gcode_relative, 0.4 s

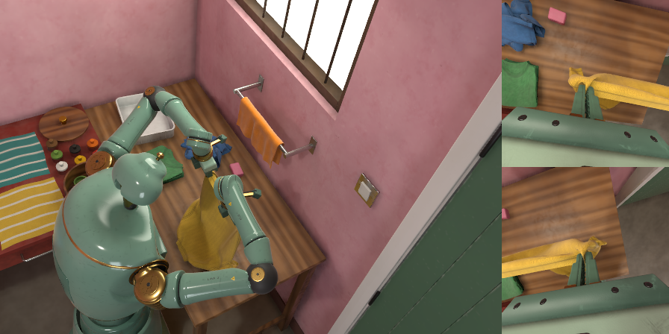R 443 -95 289, 22 -1 -98, 0 -100 1, 4. L 443 125 288, 22 1 -98, -2 -100 -2, 4. Base. Camera -74 -835 1672, 37 52 -77, 88 -46 12

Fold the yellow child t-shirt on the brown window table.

T1 G91 G1 X41.6 Y-0.1 Z-40.9 A-0.1 B-4.6 C0.0 S5.8
T2 G91 G1 X40.9 Y-0.9 Z-40.9 A-0.6 B-4.7 C0.0 S5.8
